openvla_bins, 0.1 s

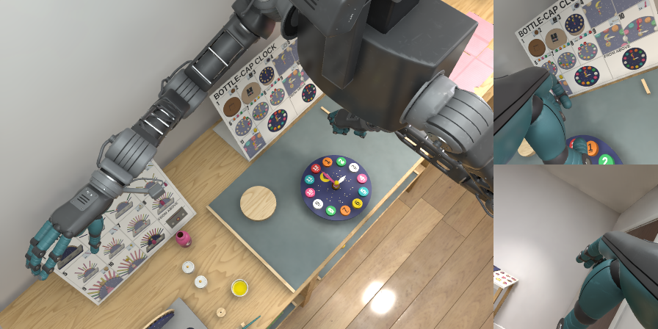R -320 172 819, -35 86 38, -49 18 -85, 96, tips 15 -12 123, 21 106 124, 4 106 125, -13 107 122. L 302 -103 1374, 7 41 91, 89 39 -25, 29, tips 16 -16 107, 16 -78 107, 7 -44 74, -10 -41 66. Base. Camera 1439, -8 -41 -91

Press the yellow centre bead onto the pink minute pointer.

done
